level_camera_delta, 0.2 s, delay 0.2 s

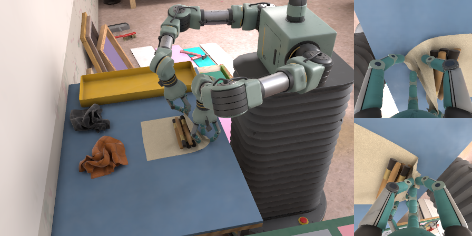R -17 896 1182, 32 95 5, 93 -32 15, 3, tips 0 -3 147, 9 8 147, -11 7 142. L 58 937 1056, 0 100 0, -80 -1 -59, 42, tips 0 29 147, 25 -15 147, -25 -14 146. Base. Camera 961, -3 62 78, 100 5 0

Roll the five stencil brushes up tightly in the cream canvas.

R500500500500500500501t500516490i480486486m507496496 L500506500500500500501t500500501i500500500m500500500 B500500500
